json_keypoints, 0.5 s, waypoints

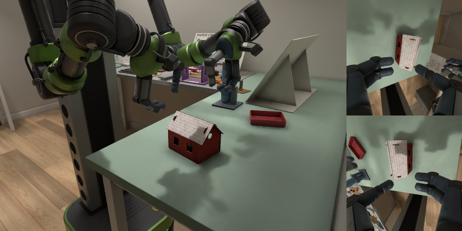R 508 -100 162, 1 42 -91, -2 -91 -42, 40, tips 0 -29 130, 12 28 131, -12 28 131. L 543 50 162, -2 -42 -91, -2 -91 42, 40, tips 0 29 130, 12 -28 131, -12 -28 131. Base. Camera 867 -448 322, -65 66 -37, 72 69 -3
{"right": {"points": [507.1, -150.4, 270.4, 508.5, -72.9, 174.1, 507.1, -127.2, 149.0], "thumb": [0.0, -29.2, 130.0], "index": [11.5, 27.9, 130.8], "middle": [-11.5, 27.6, 130.7]}, "left": {"points": [545.3, 100.5, 270.9, 542.8, 22.9, 174.6, 544.0, 77.1, 149.4], "thumb": [0.0, 29.2, 129.8], "index": [11.5, -27.6, 130.6], "middle": [-11.5, -27.7, 130.7]}, "base": [0.0, 0.0, 0.000]}

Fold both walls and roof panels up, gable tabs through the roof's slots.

{"done": true}
